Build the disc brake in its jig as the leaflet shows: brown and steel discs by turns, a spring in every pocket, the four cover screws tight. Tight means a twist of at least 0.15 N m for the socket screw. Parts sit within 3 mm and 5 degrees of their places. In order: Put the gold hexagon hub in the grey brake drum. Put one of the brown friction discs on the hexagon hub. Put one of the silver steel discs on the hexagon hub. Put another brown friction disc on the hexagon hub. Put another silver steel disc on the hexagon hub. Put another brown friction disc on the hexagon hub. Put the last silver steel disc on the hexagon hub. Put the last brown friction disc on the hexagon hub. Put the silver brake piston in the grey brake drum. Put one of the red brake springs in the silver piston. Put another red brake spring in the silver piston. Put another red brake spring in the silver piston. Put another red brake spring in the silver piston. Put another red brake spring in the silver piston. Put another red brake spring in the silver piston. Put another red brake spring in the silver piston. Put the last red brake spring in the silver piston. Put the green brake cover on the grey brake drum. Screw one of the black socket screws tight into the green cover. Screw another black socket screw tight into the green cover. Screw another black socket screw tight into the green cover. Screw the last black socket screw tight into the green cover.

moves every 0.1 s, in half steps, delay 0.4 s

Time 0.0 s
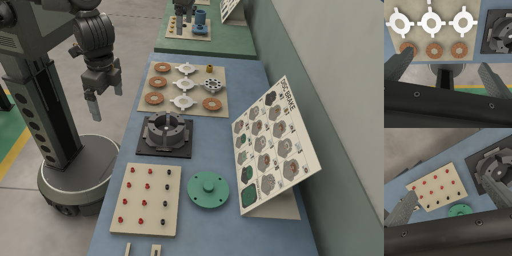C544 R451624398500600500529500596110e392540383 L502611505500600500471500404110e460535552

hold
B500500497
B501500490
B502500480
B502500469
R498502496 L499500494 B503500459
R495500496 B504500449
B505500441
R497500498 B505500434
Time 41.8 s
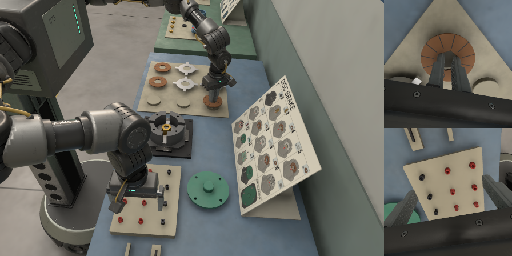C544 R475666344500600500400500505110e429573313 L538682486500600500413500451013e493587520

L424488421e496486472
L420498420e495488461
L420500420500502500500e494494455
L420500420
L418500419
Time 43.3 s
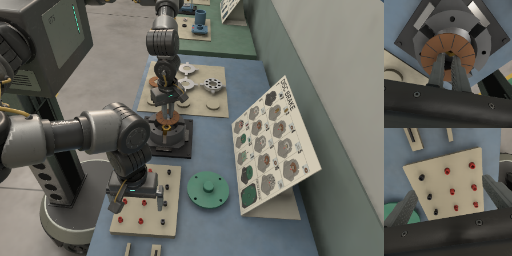C544 R475666344500600500400500505110e429573313 L490669437500600500411500454013e487577494

hold
hold
hold
L502516501
L502532501
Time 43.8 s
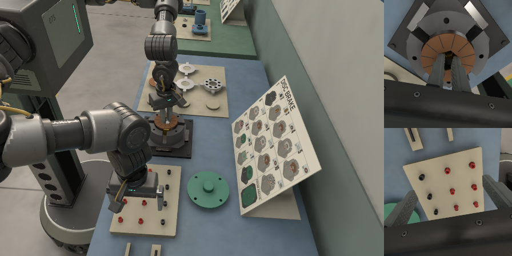C544 R475666344500600500400500505110e429573313 L489671436500600500411500454013e487579492

L500540500
L502532501
L500518500
hold
hold
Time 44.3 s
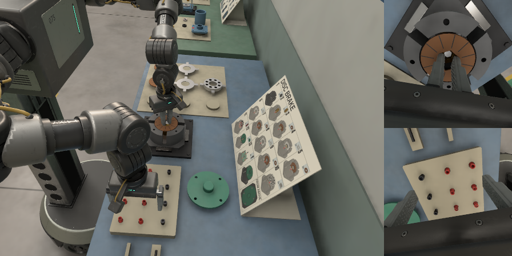C544 R475666344500600500400500505110e429573313 L489676436500600500411500454013e487581492

hold
L500498500500500500496
hold
hold
L499500502
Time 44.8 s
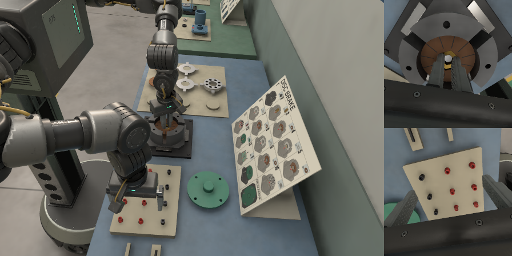C544 R475666344500600500400500505110e429573313 L489679436500600500411500454013e487584491

hold
hold
hold
L500472500
L500446503
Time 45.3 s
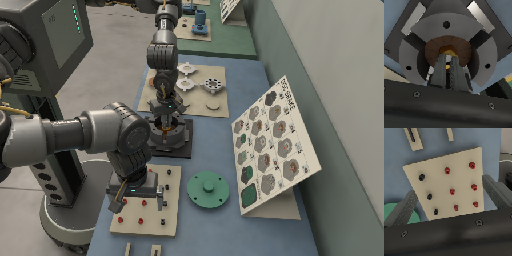C544 R475666344500600500400500505110e429573313 L489679436500600500411500454008e487584491

L504438521500502500500
L509454545500502500503
L517474576e519470573
L522490603502502501500
L525498618502504501500
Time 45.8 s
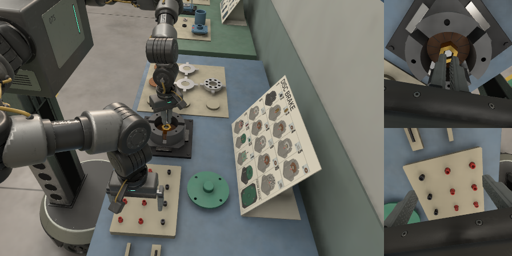C544 R475666344500600500400500505110e429573313 L489672436500600500411500454008e487581492

L524500620
L525500618500504500500
L525500618e502490612
L523500617500504500500e494488609
L524500620e487488611
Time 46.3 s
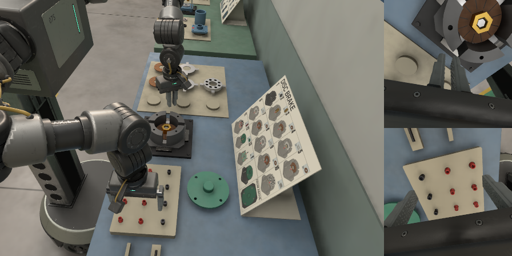C544 R475666344500600500400500505110e429573313 L494667458500600500410500457011e491574511

L522500618502504501500
L525498618
L525500615500504500500
L525502615
L521516610500502500500
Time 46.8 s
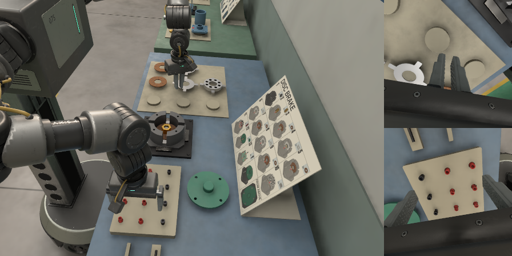C544 R475666344500600500400500505110e429573313 L500668488500600500409500459011e491572540

L520530599502502501500e473514568
L513548565e486524537
L508554532e499528512
L502542507
L500522500
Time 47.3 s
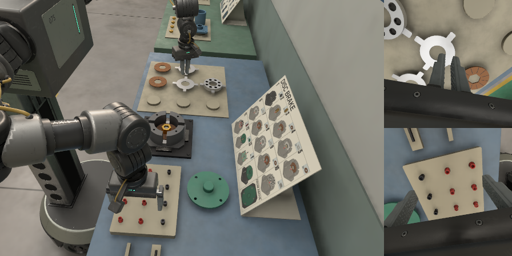C544 R475666344500600500400500505110e429573313 L506669516500600499408500461011e484573565

hold
hold
hold
hold
hold
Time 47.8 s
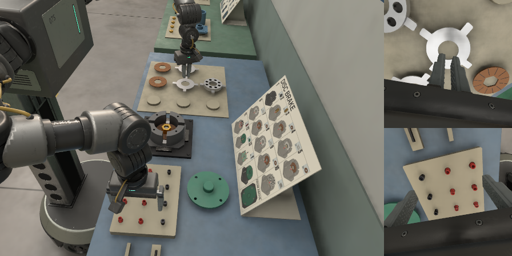C544 R475666344500600500400500505110e429573313 L507679523500600500408500462011e482579569

hold
L500500500
hold
hold
L498520499
L498540499
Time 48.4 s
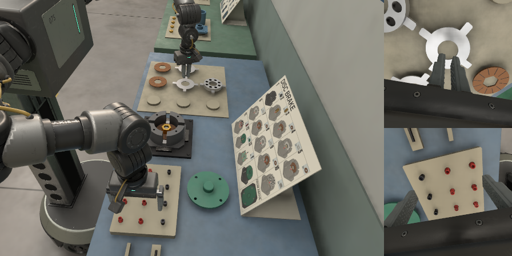C544 R475666344500600500400500505110e429573313 L507679523500600500408500462011e483579569

L499552502
L502546501
L500530500
L500514500498500499509
hold
hold
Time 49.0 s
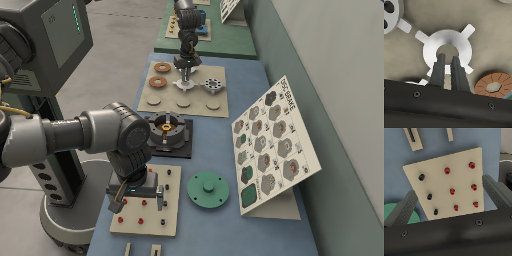C544 R475666344500600500400500505110e429573313 L507685522499600500408500462011e483583568

hold
hold
hold
L500472500
L500442497
